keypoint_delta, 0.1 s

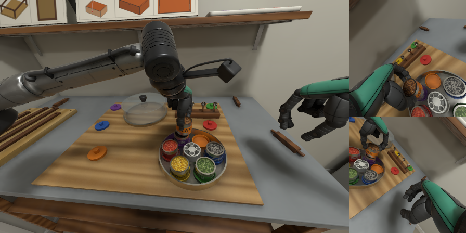R 269 184 198, 0 100 1, -25 -1 97, 25, tips 15 27 124, 24 66 126, 6 67 125, -10 40 66, -21 39 60. L 19 218 287, 0 100 -1, -26 -1 -96, 43, tips 15 -18 124, 24 -76 125, 6 -75 125, -10 -42 56, -22 -42 51. Base. Camera 329, -2 58 82, 100 4 0

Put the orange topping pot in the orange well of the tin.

R500500500501500496498500504t500500500i500500500m500500500r500500501l500500499 L544505501506500517498499488t502479496i498511498m500511497r500500501l500500500 B500500500
